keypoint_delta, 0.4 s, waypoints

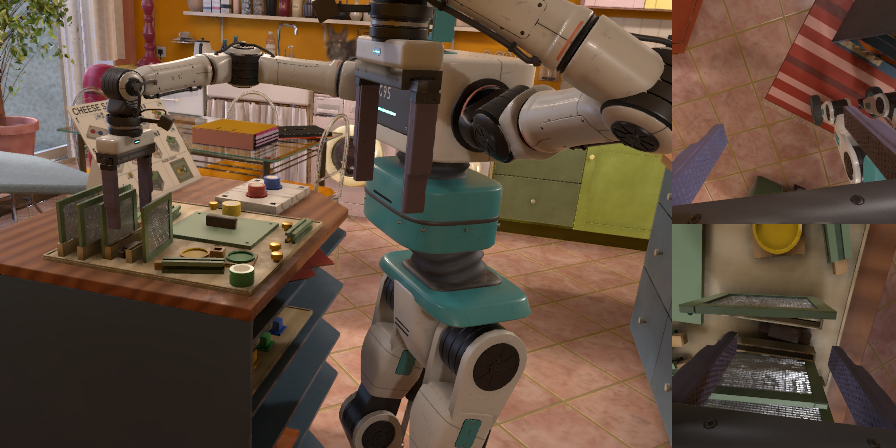R -396 402 1194, 0 100 0, -28 1 -96, 100. L 69 185 706, 0 100 0, -35 0 94, 128. Base. Camera 1356, 2 32 95, 100 -5 0

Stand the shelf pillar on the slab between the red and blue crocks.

R499571501500501497500499497 L500500500 B500500500
